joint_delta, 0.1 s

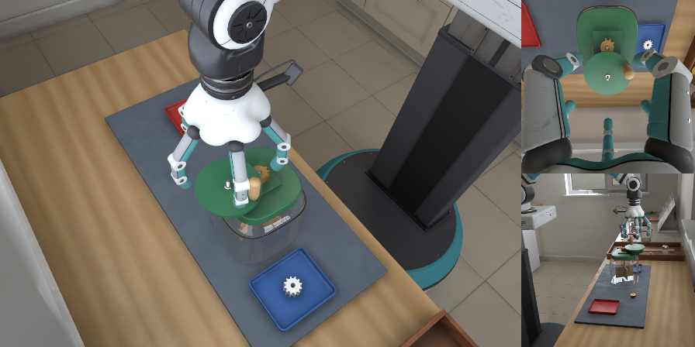R joints 2 43 82 0 54 -35, 685 -24 287, 0 0 -100, 84 54 0, 121, tips 0 -69 147, 65 -21 147, 40 55 147, -40 56 147, -66 -21 147. Torso joints 826. Base. Camera 874 262 766, -37 -42 -83, -80 60 6

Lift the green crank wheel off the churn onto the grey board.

R500504499500497500501t500501500i500500500m500500500r500500500l500499500 B500500500
